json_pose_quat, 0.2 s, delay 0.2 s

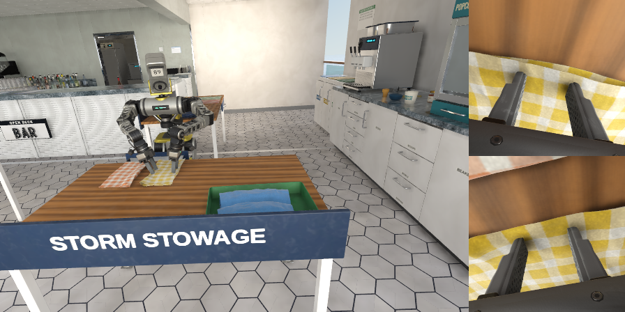R 582 57 816, 1 29 -96, -100 2 0, 45. L 579 174 815, 0 -21 -98, 100 -2 0, 44. Base. Camera 1818 557 1377, -93 -4 -38, -2 100 -6
{"right": {"position": [0.582, 0.057, 0.816], "rotation": [0.105, -0.694, 0.705, 0.103], "gripper": 0.045}, "left": {"position": [0.579, 0.174, 0.815], "rotation": [0.075, 0.711, 0.696, -0.075], "gripper": 0.044}, "base": [0.000, 0.000, 0.000]}

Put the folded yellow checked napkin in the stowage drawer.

{"right": {"position": [0.582, 0.056, 0.814], "rotation": [0.106, -0.694, 0.704, 0.103], "gripper": 0.037}, "left": {"position": [0.579, 0.174, 0.813], "rotation": [0.074, 0.711, 0.696, -0.075], "gripper": 0.039}}
